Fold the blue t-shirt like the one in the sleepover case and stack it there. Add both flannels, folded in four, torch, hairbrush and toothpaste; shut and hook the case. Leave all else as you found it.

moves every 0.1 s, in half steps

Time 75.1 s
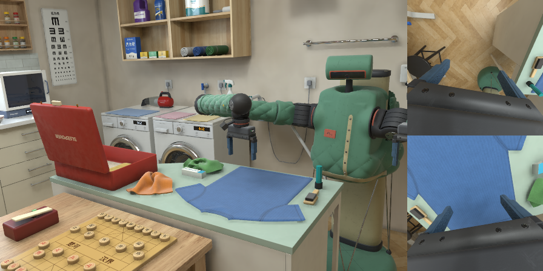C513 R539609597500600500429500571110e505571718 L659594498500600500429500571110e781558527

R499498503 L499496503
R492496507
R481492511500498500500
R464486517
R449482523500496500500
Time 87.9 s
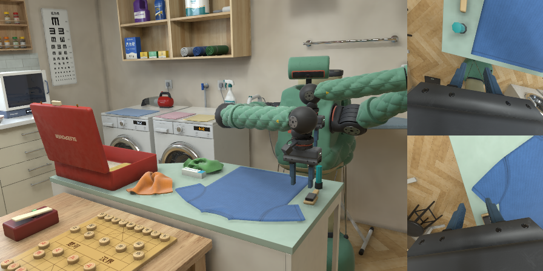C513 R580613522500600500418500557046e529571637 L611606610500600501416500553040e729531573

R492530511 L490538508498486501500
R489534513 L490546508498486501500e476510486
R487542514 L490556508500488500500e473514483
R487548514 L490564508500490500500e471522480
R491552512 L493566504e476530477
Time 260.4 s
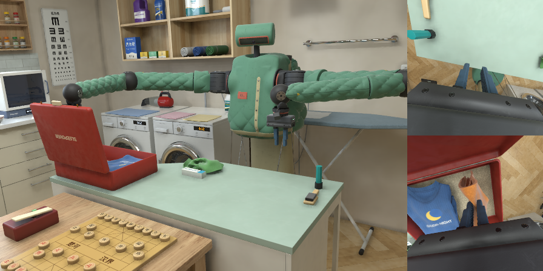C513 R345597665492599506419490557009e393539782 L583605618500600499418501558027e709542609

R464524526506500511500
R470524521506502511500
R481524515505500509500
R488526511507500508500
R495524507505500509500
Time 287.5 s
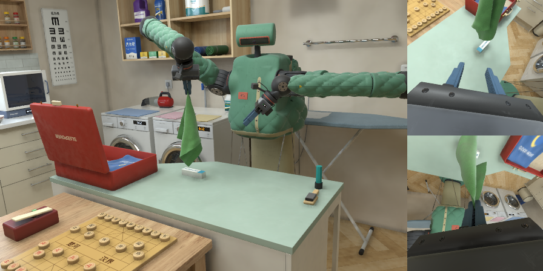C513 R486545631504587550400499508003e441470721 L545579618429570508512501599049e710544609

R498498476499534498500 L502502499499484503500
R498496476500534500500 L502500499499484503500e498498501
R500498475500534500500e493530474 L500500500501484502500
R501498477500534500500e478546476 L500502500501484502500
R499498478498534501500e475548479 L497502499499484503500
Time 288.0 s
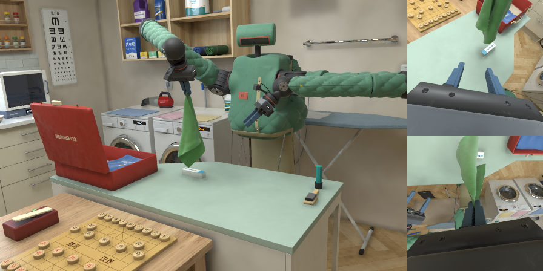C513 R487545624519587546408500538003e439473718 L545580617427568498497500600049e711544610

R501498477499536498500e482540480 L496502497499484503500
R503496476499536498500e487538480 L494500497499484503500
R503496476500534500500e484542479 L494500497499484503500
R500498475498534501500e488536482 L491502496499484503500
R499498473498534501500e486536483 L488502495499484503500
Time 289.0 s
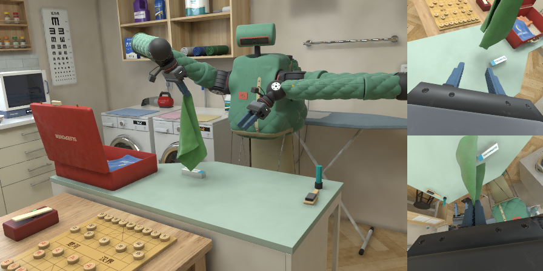C513 R487545609542587526448500585003e428490717 L540582613428565476468500595049e703544605

R503498476500536500500e492532486 L484502495496484502500
R504498475497536499500e493530488 L485500493499484503500
R505496477497534499500e492532486 L483498493499484503500
R505496477500534500500e495526487 L485500493497482504500
R505496477500534500500e502510487 L484502495496484502500
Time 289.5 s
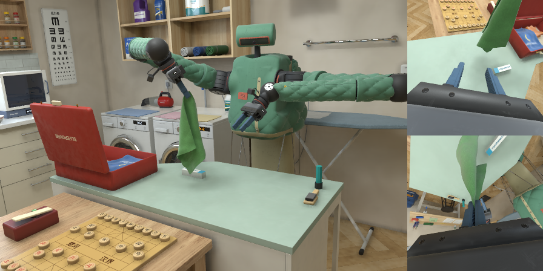C513 R488546601548587512477500597003e425496717 L536583610431562464454501589049e696545600

R507496476497534499500e506500490 L485502494498484501500
R507496476497534499500 L483500493499484503500
R504496477500534500500e502512487 L483498493499484503500
R503498476500534500500e497524486 L484500495499484503500
R503498476500536500500e500516487 L485502494496484502500
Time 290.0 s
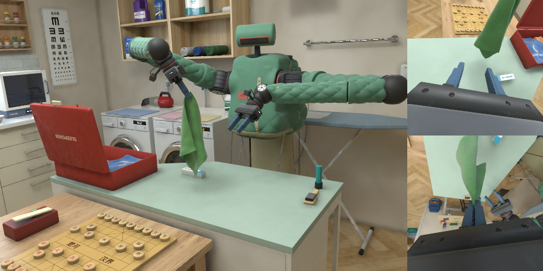C513 R490546594550587496508500600003e424495718 L532584608436561454442500581049e686546595

R504496475497536499500e507502487 L485502493496484502500
R505494477497534499500e512492489 L485500494499484503500
R505496477500534500500e516488487 L484498495499484503500
R504496477500534500500e517486486 L485498494497484504500
R502496478498532501500 L486500496496484502500
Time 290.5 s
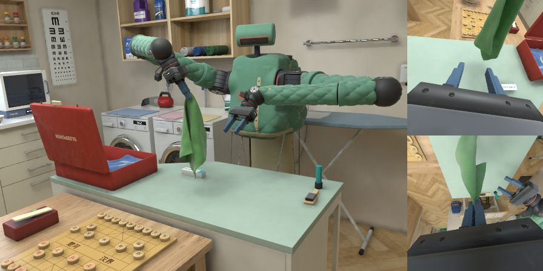C513 R491545586546587481538500592003e427491718 L528585605441558444431500572049e676547590

R499498482498528501500 L489502497498486501500
R501496486500522500500 L489500497500490500500e469500490
R501496490500518500500 L492500498500492500500e477498492
R503496494498514501500 L493498499498494501500
R501498497498510501500 L495498503498494501500
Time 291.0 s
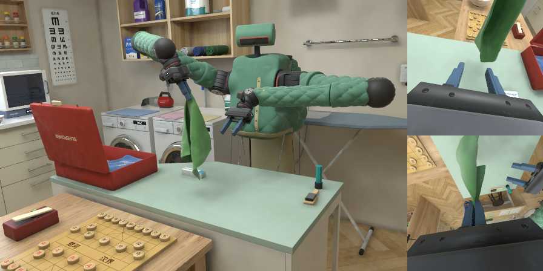C513 R491546582541587472555500583003e429486718 L525586604446558438424500565049e669547588

R500496500500506500500
hold
hold
R499496503
hold
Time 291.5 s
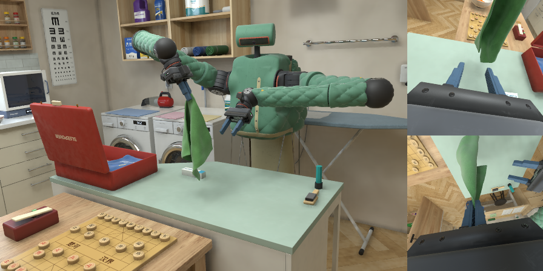C513 R491546581541587471557500582003e430486718 L525586604447557437423500564049e668547587

hold
hold
hold
hold
hold
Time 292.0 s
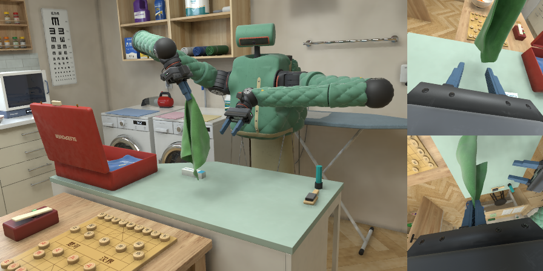C513 R491546581541587471557500582003e430486718 L525586604447557437423500564049e668547587

hold
hold
hold
hold
hold
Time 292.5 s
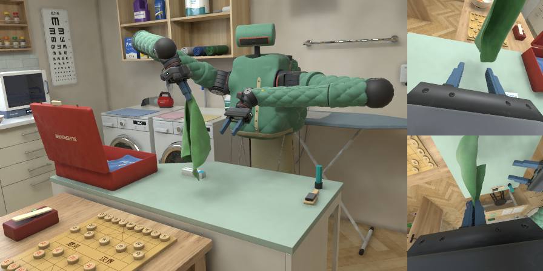C513 R491546581541587471557500582003e430486718 L525586604447557437423500564049e668547588

hold
hold
hold
hold
hold
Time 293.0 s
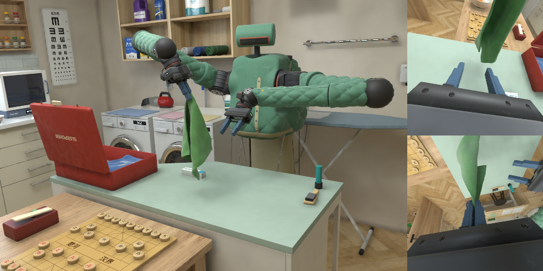C513 R491546581541587471557500582003e430486718 L525586604447557437423500564049e668547587

hold
hold
hold
hold
hold
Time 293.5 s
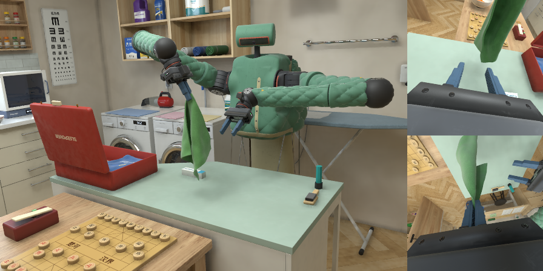C513 R491546581541587471557500582003e430486718 L525586604447557437423500564049e668547588

hold
hold
hold
hold
hold
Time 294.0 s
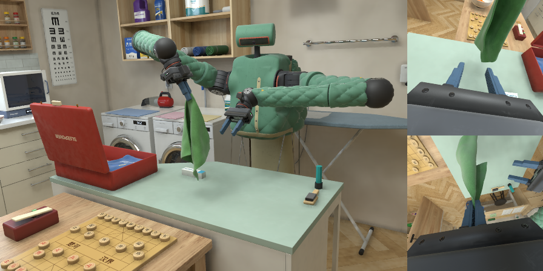C513 R491546581541587471557500582003e430486718 L525586604447557437423500564049e668547588

hold
hold
hold
hold
hold
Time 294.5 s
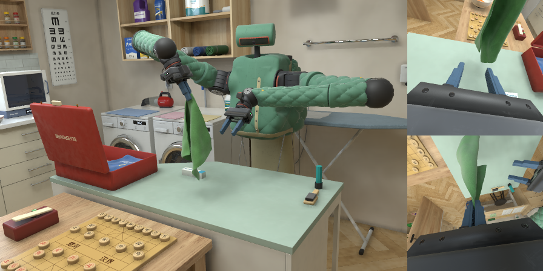C513 R491546581541587471557500582003e430486718 L525586604447557437423500564049e668547588

hold
hold
hold
L494498497500498500492
L486500492498494501500
L477502487496490502500
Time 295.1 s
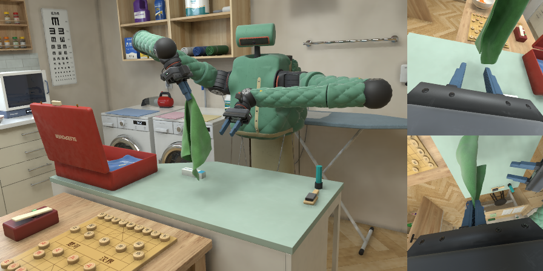C513 R491545581541587471557500582003e430486718 L524586603448557436422500563041e666547587

L468504483495486503500
L461504475493482504500
L458506473493482504500e434510484
L458508468493482504500e435508485
L460512465495482503500e441514489
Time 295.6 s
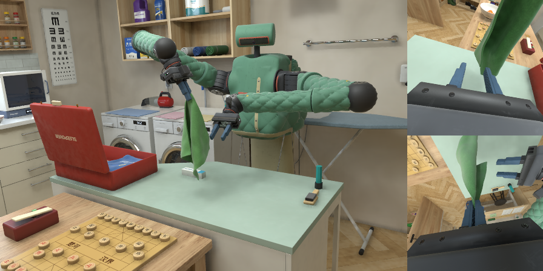C513 R491546581541587471557500582003e430486718 L513589594458551425413500549041e651549583

L465518462495486503500e457522492
L471518459496490502500e468518495
L478518464496494502500e480518497
L482514471e483516498
L487510480498498501500e486510499
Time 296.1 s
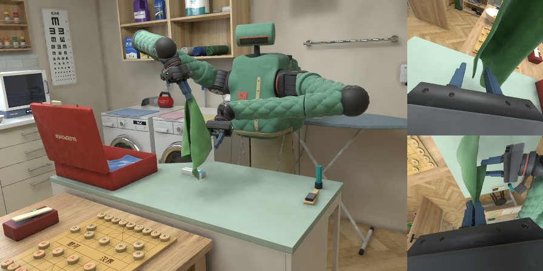C513 R491545581541587471557500582003e430485718 L507593585462549421410500543041e644552582

L491510487
L493498492
hold
hold
hold
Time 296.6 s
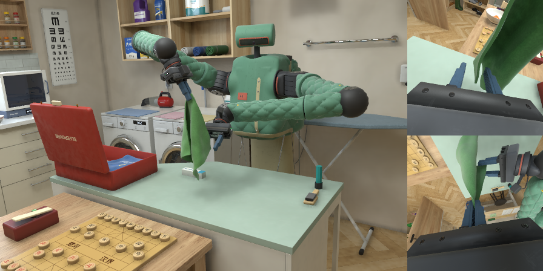C513 R491546581541587471557500582003e430486718 L505595583463549421410500543041e643553582

hold
hold
hold
hold
hold
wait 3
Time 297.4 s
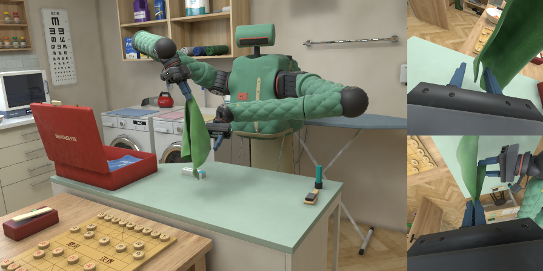C513 R491546581541587471557500582003e430486718 L505595583463549421410500543041e643553582

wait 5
L499496503500500500492
hold
L500496504500500500492
hold
L499498503500500500492
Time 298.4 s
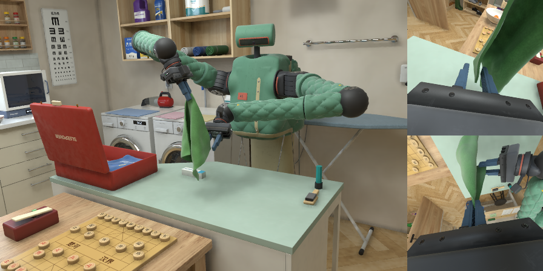C513 R491546581541587471557500582003e430486718 L506595583463549421410500543028e643553582

hold
L499496503500500500492
hold
L500496504498500501495
hold
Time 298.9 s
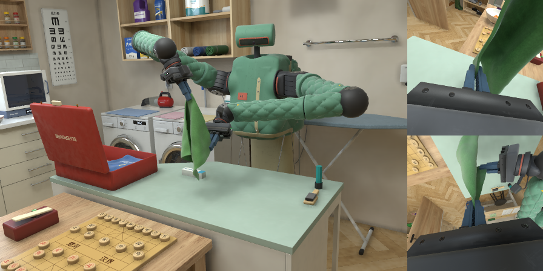C513 R491546581541587471557500582003e430486718 L505595583462549421410500543005e643553582

L501498502500500500497
hold
L499496503
hold
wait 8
R500498504499500498500 L504496503499502498500
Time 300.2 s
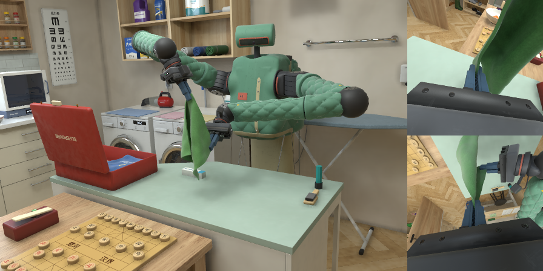C513 R491546581541587471557500582003e430486718 L506595583462549421410500543003e643554582

L507496501501504497500
R501498506499502498500 L512494498505508497500
R502496508499502498500 L516490496507512496500
R502496508499500498500 L519486494507516496500
R502496508498500496500 L521486493509520495500e551488511
